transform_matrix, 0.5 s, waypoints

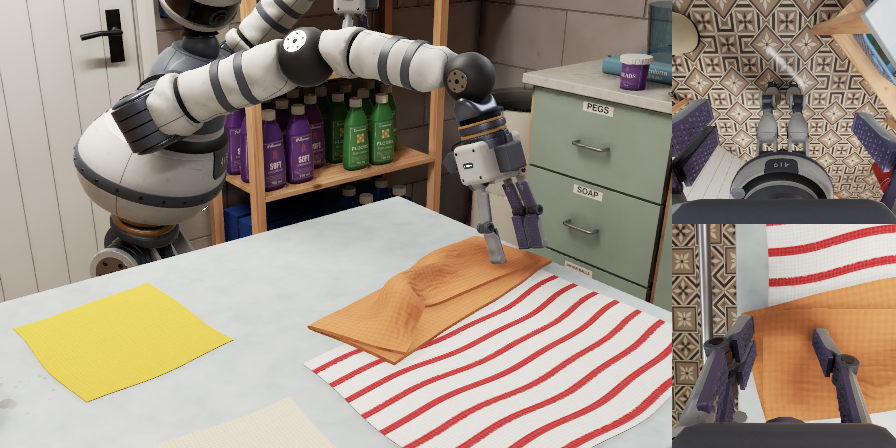R 624 -406 32, 31 -22 -92, -70 -71 -6, 56. L 344 -8 196, 0 0 -100, 0 -100 0, 120. Camera 543 -1384 451, -15 91 -38, 99 16 -1
right matrix: 0.642 -0.701 0.311 0.624 -0.667 -0.710 -0.223 -0.406 0.377 -0.064 -0.924 0.032; gripper: 0.056
left matrix: 1.000 0.002 0.001 0.344 0.002 -1.000 0.000 -0.008 0.001 0.000 -1.000 0.196; gripper: 0.120

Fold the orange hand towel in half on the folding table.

right matrix: 0.642 -0.701 0.311 0.624 -0.667 -0.710 -0.223 -0.406 0.377 -0.064 -0.924 0.027; gripper: 0.050
left matrix: 1.000 0.001 0.001 0.344 0.001 -1.000 0.000 -0.008 0.001 0.000 -1.000 0.196
